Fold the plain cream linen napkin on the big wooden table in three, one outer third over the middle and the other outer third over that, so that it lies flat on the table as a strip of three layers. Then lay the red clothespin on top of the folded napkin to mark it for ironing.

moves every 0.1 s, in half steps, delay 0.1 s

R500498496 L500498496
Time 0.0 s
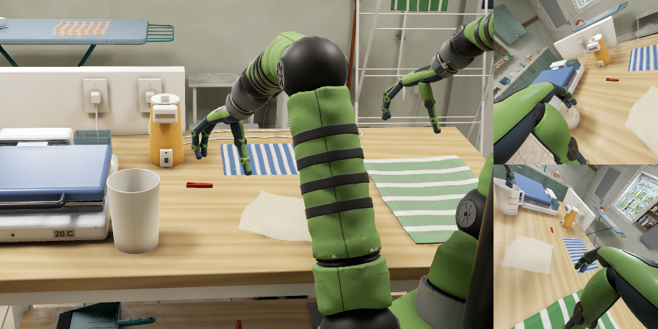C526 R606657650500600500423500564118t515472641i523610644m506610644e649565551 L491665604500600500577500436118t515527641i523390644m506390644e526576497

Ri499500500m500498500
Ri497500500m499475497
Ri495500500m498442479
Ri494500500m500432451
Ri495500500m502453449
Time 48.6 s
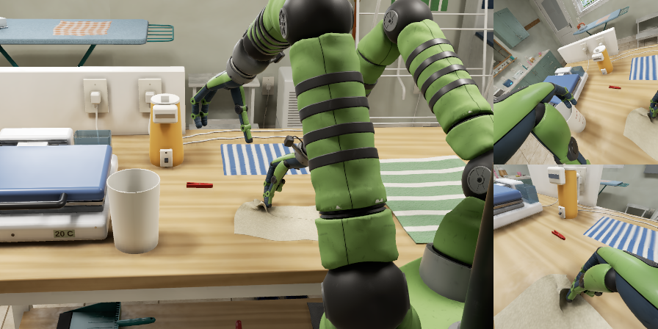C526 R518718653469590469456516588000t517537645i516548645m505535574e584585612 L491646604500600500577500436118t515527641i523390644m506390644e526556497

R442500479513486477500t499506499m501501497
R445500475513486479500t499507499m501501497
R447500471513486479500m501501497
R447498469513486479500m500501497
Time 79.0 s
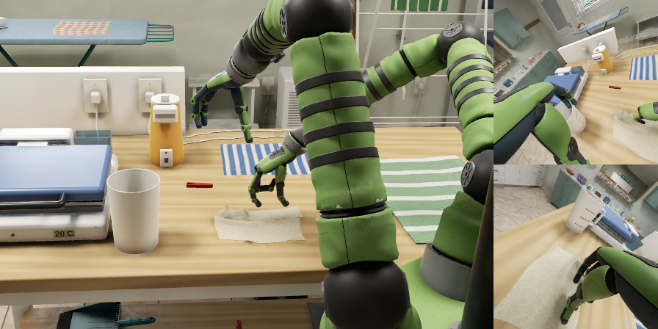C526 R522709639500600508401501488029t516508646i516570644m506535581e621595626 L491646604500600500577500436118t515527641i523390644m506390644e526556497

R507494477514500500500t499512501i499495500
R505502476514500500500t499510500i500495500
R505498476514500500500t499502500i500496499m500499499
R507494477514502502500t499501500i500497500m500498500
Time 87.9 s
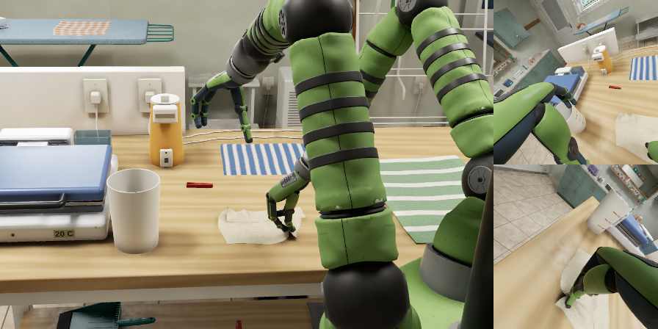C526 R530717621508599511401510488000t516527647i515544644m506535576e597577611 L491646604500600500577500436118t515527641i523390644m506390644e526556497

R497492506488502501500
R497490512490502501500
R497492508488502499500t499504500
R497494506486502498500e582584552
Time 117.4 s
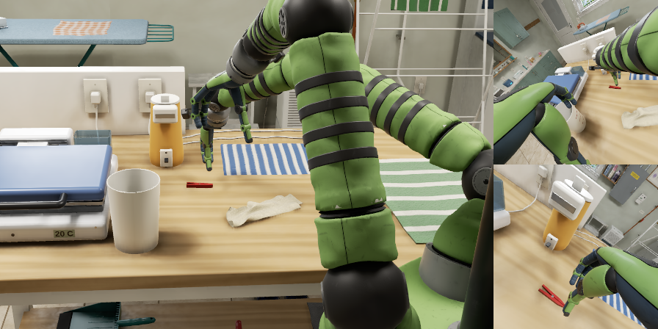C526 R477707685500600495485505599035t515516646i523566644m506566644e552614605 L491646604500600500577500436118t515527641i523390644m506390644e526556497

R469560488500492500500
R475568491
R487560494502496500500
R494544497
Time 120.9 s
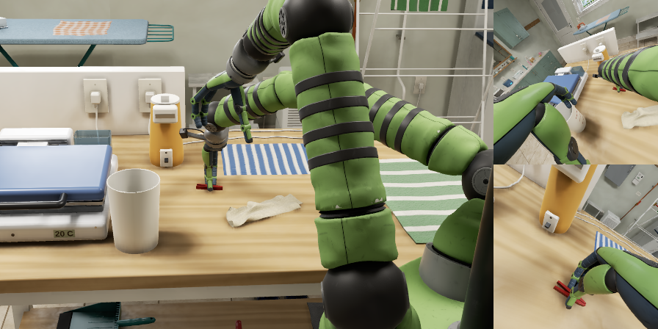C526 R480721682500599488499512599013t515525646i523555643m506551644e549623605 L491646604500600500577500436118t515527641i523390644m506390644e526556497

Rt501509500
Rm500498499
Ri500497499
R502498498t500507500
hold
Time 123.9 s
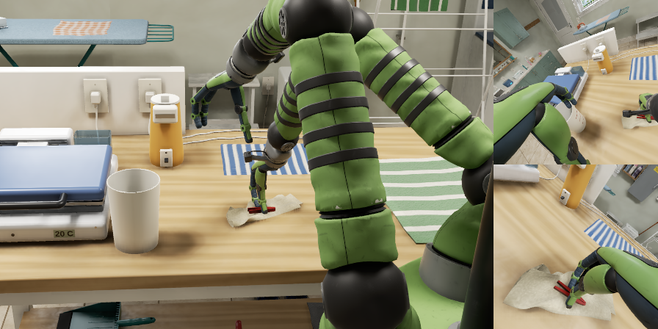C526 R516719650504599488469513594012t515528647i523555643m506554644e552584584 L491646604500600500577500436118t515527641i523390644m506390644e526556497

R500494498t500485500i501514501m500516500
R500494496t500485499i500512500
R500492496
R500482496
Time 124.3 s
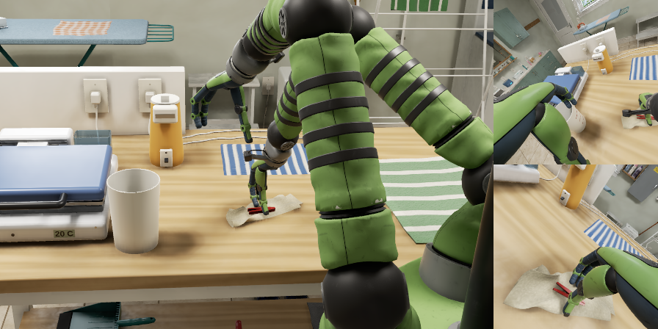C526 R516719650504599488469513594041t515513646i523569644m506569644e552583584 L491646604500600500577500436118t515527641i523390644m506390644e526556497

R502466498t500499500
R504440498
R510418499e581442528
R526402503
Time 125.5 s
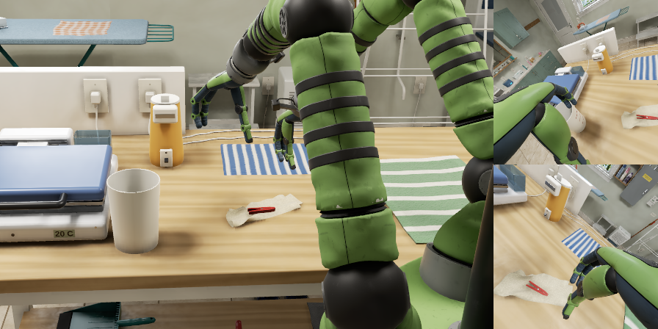C526 R532686653504599488469512594042t515512646i523569643m506570644e588560588 L491646604500600500577500436118t515527641i523390644m506390644e526556497

hold
hold
hold
hold
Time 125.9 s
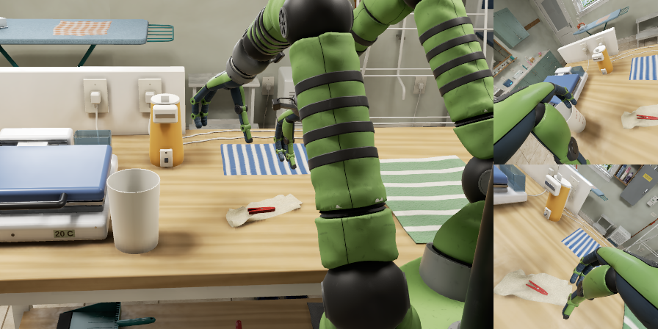C526 R532686653504599488469513594042t515512646i523569643m506570644e588560588 L491646604500600500577500436118t515527641i523390644m506390644e526556497

hold
hold
hold
hold
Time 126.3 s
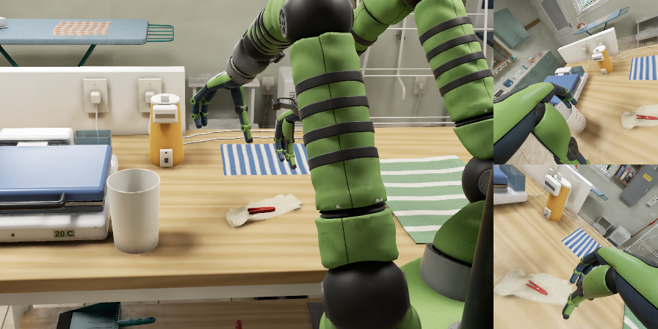C526 R532686653504599488469513594042t515512646i523569643m506570644e588560588 L491646604500600500577500436118t515527641i523390644m506390644e526556497

done
